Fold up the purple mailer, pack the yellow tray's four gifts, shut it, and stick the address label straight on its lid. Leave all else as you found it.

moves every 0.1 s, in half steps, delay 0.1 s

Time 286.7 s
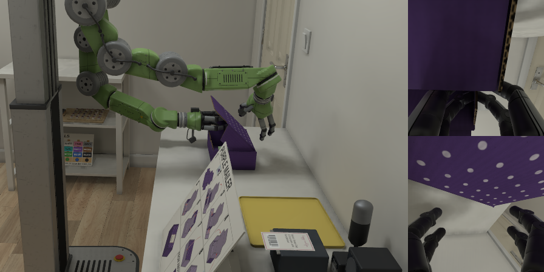C521 R553640663499580560441451564106t519439647i518561647m482561647r482439647e477583614 L527648689599501510490503599000t518505646i518494646m482493645r482505645e397621708

hold
Lt501469478r499460468
R502500500 L500500502 B499500500
R506498502 L506500502 B497501499
R512498503 L512500503 B494501499
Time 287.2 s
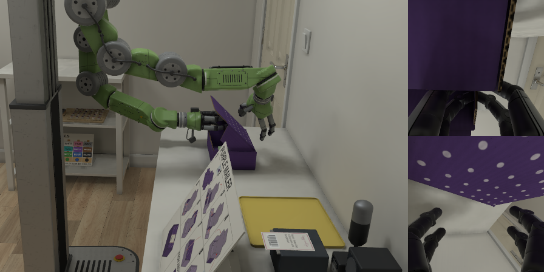C521 R553640663500580560441451564106t519439647i518561647m482561647r482439647e477583614 L527648689599501510490503599000t518505646i518494646m482493645r482505645e397620708

R516498505 L516500503498498500500 B490501498
R520498505500498498500 L520500505 B488501497
R522498504 L522500506500498500500 B487502497
R524496504 L522500503 B487502497
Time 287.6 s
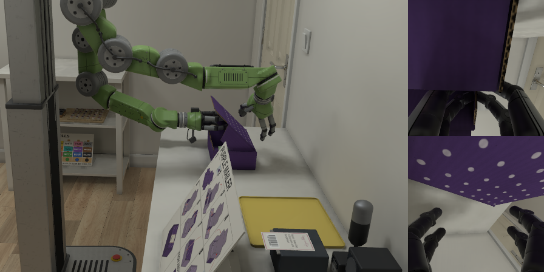C521 R553640663500580560441451564106t519439647i518561647m482561647r482439647e477580615 L527648689599501510490504599000t519505646i518494646m482493645r482505645e396621707

R522498505500500500500 L522500503 B487502498
R518498505 L518500503 B489501498
R514498503 L512500503 B492501498
R508498500 L506500502 B495500499
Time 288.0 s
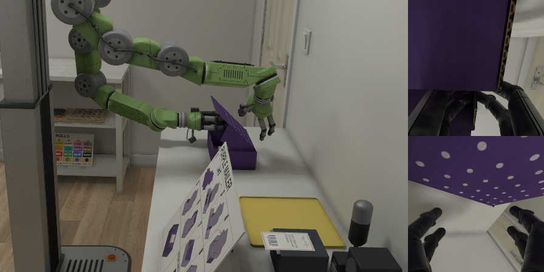C521 R553640663500579561441451564106t519439647i518561647m482561647r482439647e478574615 L527648690599501510490503599000t519505646i518494646m482493645r482505645e396621705

hold
hold
L498500500
hold
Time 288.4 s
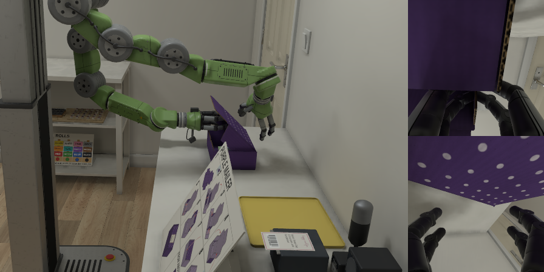C521 R553640663500580561441451564106t519439647i518561647m482561647r482439647e478573615 L527648689599501510490503599000t519505646i518494646m482493645r482505645e395621705

hold
R492532500500504502500 L498500502
R488562497500506504500 Lt500476484i500535476m500534476r500468478
R482554497500508504500 L498500502498498500500t500491496i500513494m500513494r500488494
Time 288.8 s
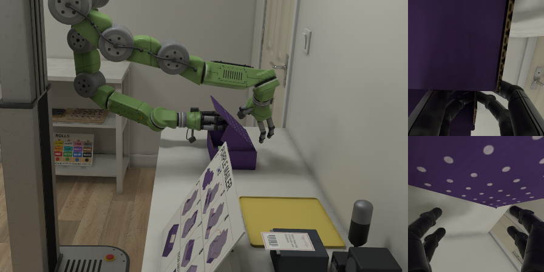C521 R552645663500580560443450565106t519439647i518561647m482561647r482439647e478574615 L527648690599501510490503599000t519505646i518494646m482493645r482505645e395621705

R482524499500508502500 Lt500501500i500500501m500500501r500501500
R484508501 Lt500501500i500499500m500499500
Ri500499500 L492498500500500500500t500501500i500498500m500499500r500501500
L462498498t500500499i500498499m500498499r500501499
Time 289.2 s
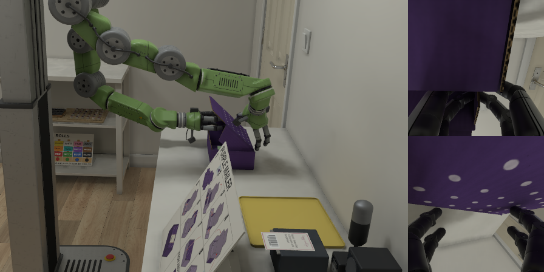C521 R550649663501579561446449567107t519439647i518562647m482561647r482439647e475578615 L526648690599501511489504599001t518509647i518492647m482491646r482508646e395621705

L428498494t500504499i500494500m500495500r500506500
L408498493t500510499i500490500m500489500r500511500
R494498500500500500500 L406496492t500510500m500491501
L406496492t500506500m500495500
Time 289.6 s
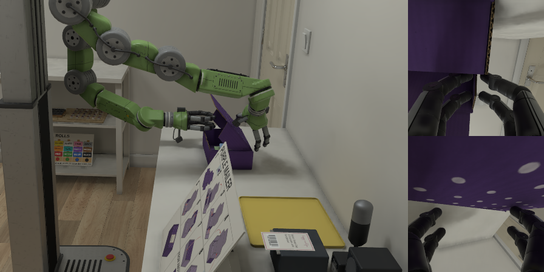C521 R550650663501579561446449567106t519439647i518561646m482561647r482439647e475579615 L512648689599502511489504599015t518516646i518485646m482483646r482515646e385620710

L415494489502500500500t500503500i500496500m500498500r500504500
L449480477507500510500t500504500i500495500m500496500r500505500
L486464463515502523500
L505454454518504529500
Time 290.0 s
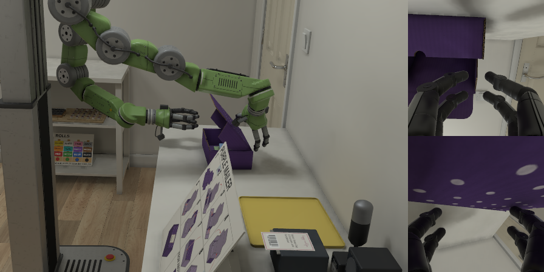C521 R550650663501579561447449567106t519439647i518561646m482561647r482439647e475578615 L498646685599507511489500599027t518522646i518479646m482479646r482521646e375617719

L507452450518504529500m500499500
R498498498 L507452450518506529500
L507454452518508531500
L507456452518508533500
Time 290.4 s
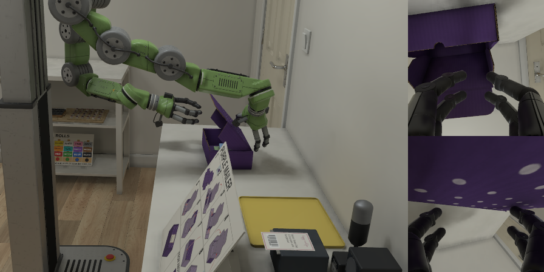C521 R550650663501579561447449567107t519439647i518561646m482561647r482439647e475578615 L499637675596527510494484599030t518523646i518477646m482477647r482523646e380616720

Ri500499501 L507456452518510533500
L507456452516512531500
L507456452516512531500
L507456454516512531500
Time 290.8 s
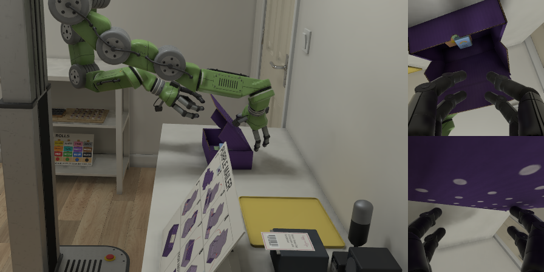C521 R550650663501579561447449567107t519439647i518561647m482561647r482439647e475578615 L501628665588547508507471596030t518523646i518477646m482477647r482523646e389616713

Ri500498500 L509454454516512531500
L509456454514514531500
L507458456516518529500
L504472474537534522500
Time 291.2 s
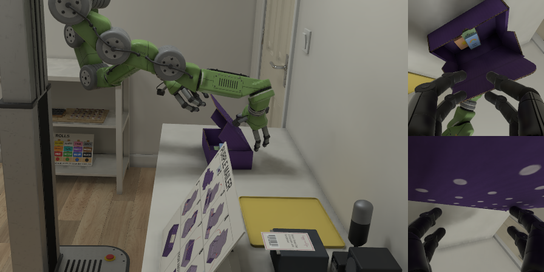C521 R550650663501579561447449567106t519439647i518561647m482561647r482439647e475578615 L502619655576564506524463590030t518523646i518477646m482477647r482523646e402613700

Ri500499500 L500488492557552511500
L498498502566562506500
L496500502568564506500
L498500502568564506500
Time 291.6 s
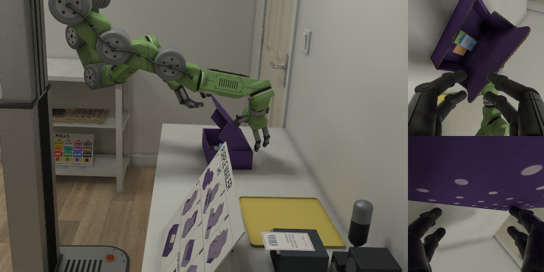C521 R550650662501579561447449567105t519439647i518560647m482561647r482439647e475578615 L503617653573568506556436553030t518523646i518477646m482477647r482523646e407611696

L498500500564560506500
Ri500501500 L498498500540538502500
L498498500
L498500502502502500500
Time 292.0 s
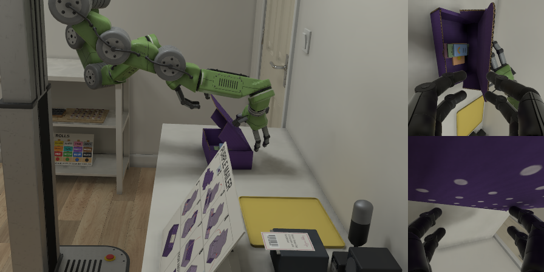C521 R550650662501579561447449567105t519439647i518560647m482561647r482439647e475578615 L503617653573569505568427505030t518523646i518477646m482477647r482523646e407611696

hold
L498498500
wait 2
Ri500501500
R494498502
Ri500501499
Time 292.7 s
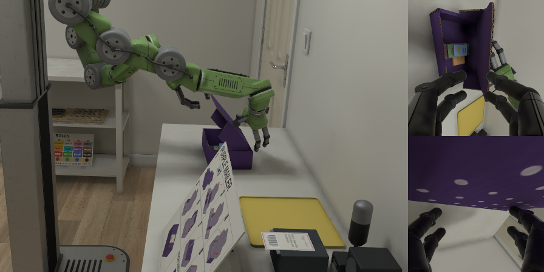C521 R550650662501579561447449567106t519439647i518561647m482561647r482439647e475578615 L503617653572569506568427505030t518523646i518477646m482477647r482523646e407611695

hold
R496498500
hold
L506490498500498506500
L524476493499496516500
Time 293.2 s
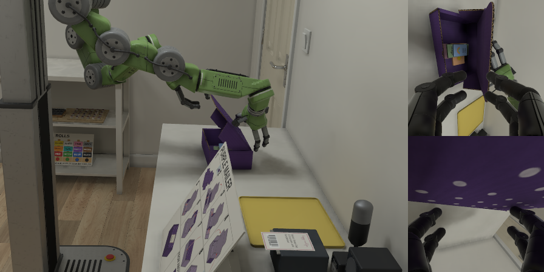C521 R549650663501579561447449567106t519439647i518561646m482561647r482439647e475579615 L503617653572569506569428505030t518523646i518477646m482477647r482523646e407611695

L537476492499496518500
Ri500501501 L538492496499498514500
Ri500500501 L532510500498498508500t500497500i500504500m500505500r500496500
L524520503498500504500
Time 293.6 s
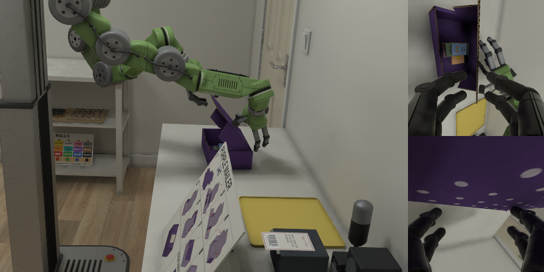C521 R550650662501579561447449567108t519439647i518562646m482561647r482439647e475579615 L510615652564577507576436508030t518523646i518477646m482477647r482523646e417606689

L520524505t500497500i500504500
L518524503t500501501i500501500m500501500r500500501
Ri500499500 L514520503t500492498i500512496m500513495r500488496
Lt500499500i500501500m500501500r500499500
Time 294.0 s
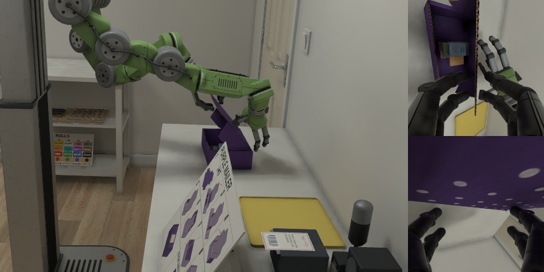C521 R550650663501579561447449567107t519439647i518562647m482561647r482439647e475579615 L515620652563578506577437508023t518521646i518481646m482482646r482519646e420607688

L500502500t500495499i500507498m500508498r500492498
Lt500502501i500495502m500494502r500505502
Lt500501501
Lt500500501i500499502m500499502r500501502
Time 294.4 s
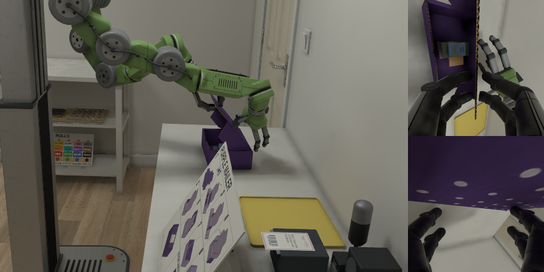C521 R550650663501579561447449567107t519439647i518562647m482561647r482439647e475579615 L516621652563577506577437508016t518517646i518485645m482486645r482515646e420607688

Ri500498501 Lt500496501i500503501m500503501r500497501
L498498502i500505500r500495500
Ri500498500 Lt500495500i500505500m500505500r500494500
Lt500494500i500505500m500505500r500494500
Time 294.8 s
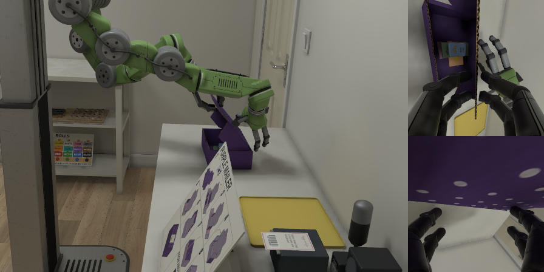C521 R550650663501579561447449567107t519439647i518561647m482561647r482439647e475579615 L516621653563577506577437508011t518514647i518487647m482487647r482513647e420607689

Lt500494500i500505500m500505500r500495500
Lt500495500i500505500m500506500r500494500
Lt500495500i500505500m500505500
Lt500487493i500518490m500518490r500481490
Lt500476484i500534476m500534475r500465475
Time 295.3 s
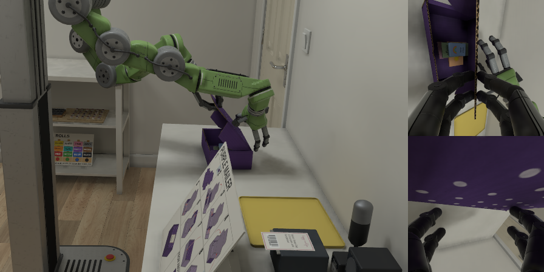C521 R550650663501579561447449567106t519439647i518561646m482561647r482439647e475579615 L516621653563577506577437508000t518508647i518492648m482492648r482508648e420607689

Lt500468476i500544463m500544462r500456462
Li500543465m500543464r500457464
Ri500501500 Lt500470478i500542465m500542465r500458465
Ri500501500 Lt500470479
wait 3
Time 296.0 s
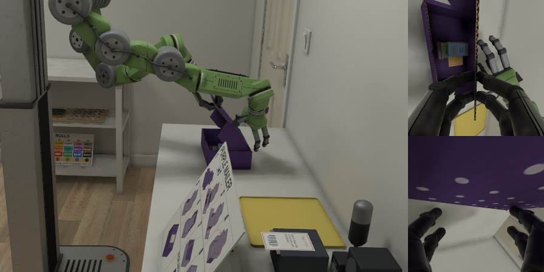C521 R550650663501579561446449567106t519439647i518561647m482561647r482439647e475579615 L516621653563577506577437508000t518505645i518494646m482494646r482506646e420607689

hold
L496498502
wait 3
L484512499503500486500
R494498500 L470524496504500470500
R486498497 L464532498504500464500
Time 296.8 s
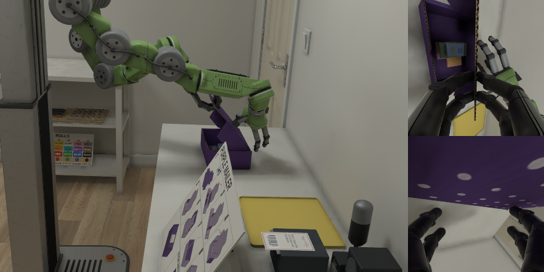C521 R550650662501579561446449567106t519439647i518561647m482561647r482439647e475579615 L514622652568573507573432507000t518505645i518494646m482494646r482506646e417608690

R478498495500498500500 L466532498504500462500
R476498493500496500500 L470534498504500462500
R476498493 L474534498504500464500
R484498495500498500500 L482530499504500464500
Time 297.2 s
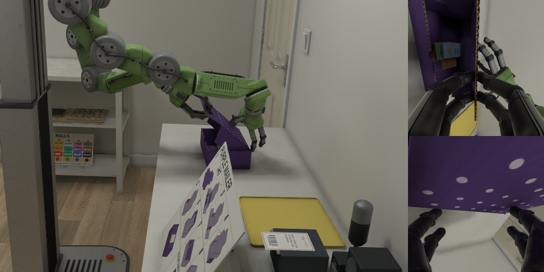C521 R546650661500580561445449567106t519439647i518561647m482561647r482439647e471582614 L508628652585552509552415505000t518505645i518494646m482494646r482506646e404614698

L488528499504500462500
L492526500504500462500
L494526500504502462500
L498528500504502462500
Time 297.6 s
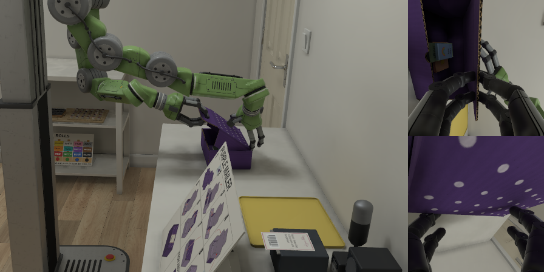C521 R545650661500580561445449566106t518438647i518561647m482561647r482439647e470583614 L506633652595528510528404503000t518506646i518494645m482494645r482506646e398617704

Rt500501500 L500530500504500462500i500541467m500541467
Rt500503500 L504532500504500464500
L510534501504500464500
Rt501506501 L516536503502500464500i500540468m500540468
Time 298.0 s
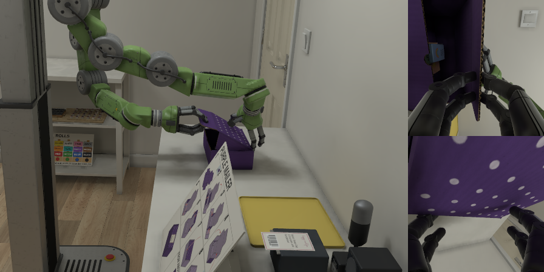C521 R545649661500579561444450566111t517434645i518561647m482561647r482439647e470583614 L506637652599502510502400500000t518507646i518495645m482495644r482507646e397619705

Rt502509502 L520534503502500466500
Rt503513502 L518524503501502478500
Rt503516503 L514512501500500492500
Rt503518503
